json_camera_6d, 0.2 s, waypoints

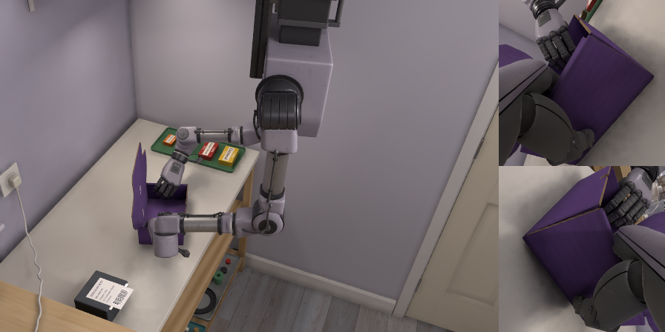R -318 108 1971, -55 72 42, 7 54 -84, 3, tips 11 40 121, 21 58 124, 5 59 124, -12 61 120, -31 63 109. L -314 250 1790, -43 49 76, -7 82 -57, 5, tips 15 -39 122, 21 -57 124, 5 -59 123, -12 -61 120, -31 -63 110. Base. Camera 1380, 7 -77 -64
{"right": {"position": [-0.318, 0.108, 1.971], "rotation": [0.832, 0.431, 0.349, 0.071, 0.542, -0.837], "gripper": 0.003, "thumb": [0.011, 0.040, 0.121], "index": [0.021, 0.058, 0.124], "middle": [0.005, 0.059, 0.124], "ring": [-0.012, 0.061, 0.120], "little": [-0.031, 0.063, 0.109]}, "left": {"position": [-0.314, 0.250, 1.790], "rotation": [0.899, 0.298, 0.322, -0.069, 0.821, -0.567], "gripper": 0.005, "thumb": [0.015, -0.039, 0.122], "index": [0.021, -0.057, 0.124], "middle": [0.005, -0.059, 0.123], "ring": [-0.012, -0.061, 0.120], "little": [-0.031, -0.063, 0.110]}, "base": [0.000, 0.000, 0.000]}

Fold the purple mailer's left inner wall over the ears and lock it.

{"right": {"position": [-0.315, 0.119, 1.976], "rotation": [0.840, 0.420, 0.344, 0.073, 0.540, -0.838], "gripper": 0.001, "thumb": [0.019, 0.068, 0.107], "index": [0.020, 0.040, 0.116], "middle": [0.005, 0.051, 0.121], "ring": [-0.012, 0.060, 0.120], "little": [-0.031, 0.062, 0.109]}, "left": {"position": [-0.314, 0.250, 1.789], "rotation": [0.882, 0.321, 0.345, 0.006, 0.725, -0.689], "gripper": 0.000, "thumb": [0.019, -0.067, 0.108], "index": [0.020, -0.041, 0.117], "middle": [0.005, -0.055, 0.122], "ring": [-0.012, -0.058, 0.120], "little": [-0.031, -0.056, 0.109]}, "base": [0.000, 0.000, 0.000]}
